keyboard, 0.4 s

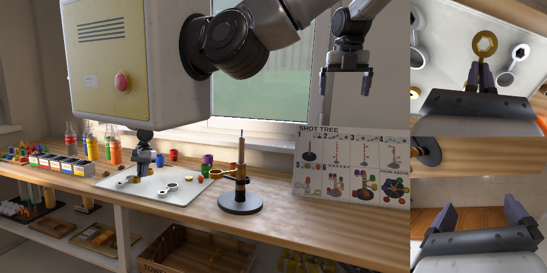R 374 56 754, 0 100 0, 96 0 -28, 94. L -272 433 1116, -8 97 -24, -95 0 32, 7. Base. Camera 1294, 0 23 97, 100 0 0

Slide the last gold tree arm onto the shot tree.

L> d40 r96 s5 q28 x7
